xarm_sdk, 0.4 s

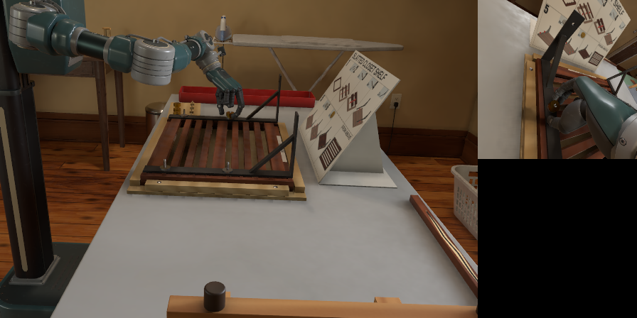R 570 9 62, 0 0 -100, 87 -50 1, 32, tips 15 22 125, 24 69 125, 6 69 125, -10 41 63, -22 40 57. Base. Camera 584 -1365 464, 2 93 -38, 100 0 5
arm.set_servo_cartesian([570.5, 9.1, 62.0, 179.7, 0.1, 59.9])
arm.set_gripper_position(286)
arm.move_thumb(15.0, 21.9, 124.6)
arm.move_index(23.9, 69.2, 125.5)
arm.move_middle(6.1, 69.0, 125.0)
arm.move_ring(-9.9, 41.2, 62.9)
arm.move_little(-21.8, 39.8, 56.9)
base.move(0.0, 0.0, 0.0)

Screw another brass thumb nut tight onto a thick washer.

arm.set_servo_cartesian([575.5, 11.3, 75.5, 180.1, 0.0, 59.9])
arm.set_gripper_position(267)
arm.move_thumb(15.2, 23.7, 124.8)
arm.move_index(23.8, 69.8, 125.4)
arm.move_middle(6.3, 70.2, 125.3)
arm.move_ring(-9.9, 40.0, 65.5)
arm.move_little(-21.4, 39.6, 58.6)
base.move(0.3, 0.0, 0.1)
